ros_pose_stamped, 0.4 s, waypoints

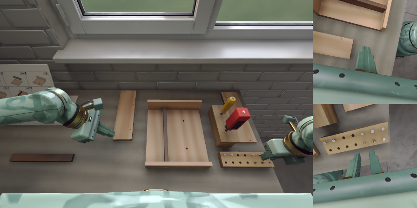R 262 -410 119, 0 0 -100, 0 -100 0, 20. L 326 163 184, 1 -50 -86, -100 -1 0, 0. Base. Head 0 55. Camera 119 -1 663, 57 0 -82, 0 -100 0
right_pose: {position: {x: 0.2623, y: -0.4101, z: 0.1193}, orientation: {x: 1.000, y: 0.000, z: 0.000, w: 0.001}}
right_gripper: {position: 0.0200}
left_pose: {position: {x: 0.3265, y: 0.1627, z: 0.1836}, orientation: {x: 0.685, y: -0.680, z: 0.186, w: 0.183}}
left_gripper: {position: 0.0000}
base: {forward: 0.0000, left: 0.0000, turn_left: 0.000}
head: {pan: 0.000, tilt: 0.960}

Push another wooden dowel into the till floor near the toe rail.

right_pose: {position: {x: 0.2615, y: -0.4096, z: 0.0449}, orientation: {x: 1.000, y: -0.002, z: 0.001, w: 0.001}}
left_pose: {position: {x: 0.3264, y: 0.1630, z: 0.1833}, orientation: {x: 0.685, y: -0.680, z: 0.186, w: 0.183}}
head: {pan: -0.002, tilt: 0.960}
